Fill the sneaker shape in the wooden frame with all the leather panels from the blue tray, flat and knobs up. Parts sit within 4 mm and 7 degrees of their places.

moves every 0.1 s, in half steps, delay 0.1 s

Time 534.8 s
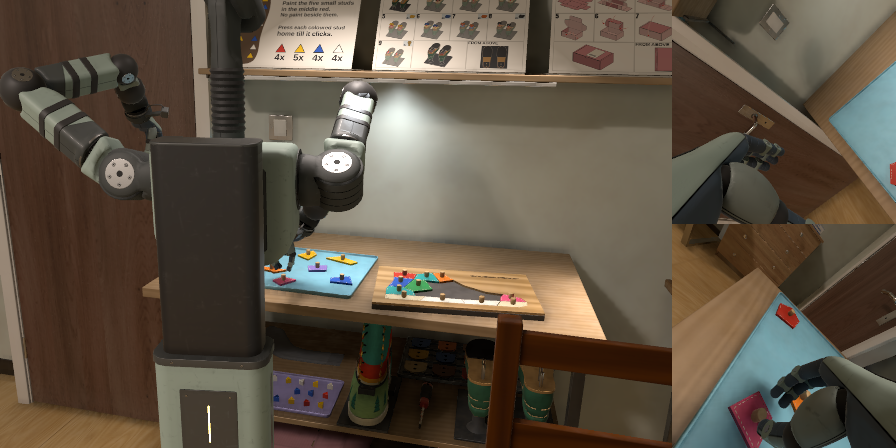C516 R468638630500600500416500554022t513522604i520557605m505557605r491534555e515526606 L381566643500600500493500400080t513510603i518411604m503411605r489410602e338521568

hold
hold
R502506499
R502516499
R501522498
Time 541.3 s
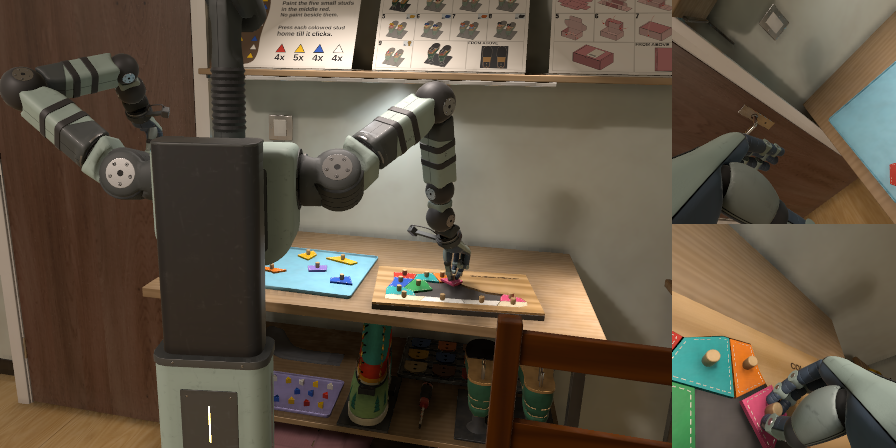C516 R582639620499600500572501569007t512528604i520548606m505548605r491534553e555525580 L382566643500600500493500400080t513510603i518411604m503411605r489410602e338521568

R500502500
R500506500502498501500
R500508500
R499508498
R498506501
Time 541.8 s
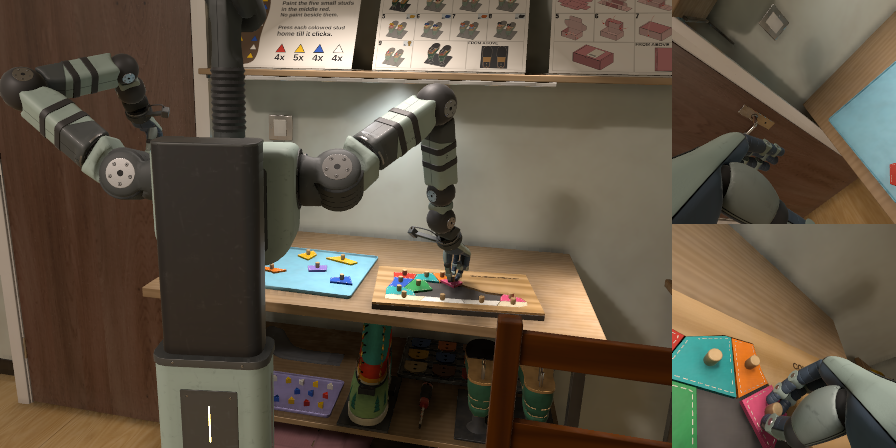C516 R582640620498600501572501570007t512528604i520548606m505548605r491534553e556526580 L381566643500600500493500400080t513510603i518411604m503411605r489410602e338521568

R499504502
R501502504
R501500504
hold
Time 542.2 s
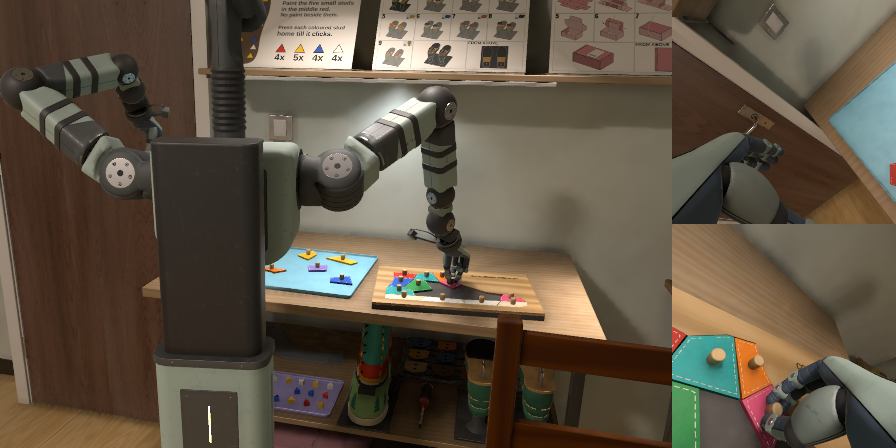C516 R582642621498600501572501570007t512528604i520548606m505548605r491534553e556528580 L382566643500600500493500400080t513510603i518411604m503411605r489410602e338521568

hold
hold
R499500498t501502500i500499500
R499502498t500499500i500499500
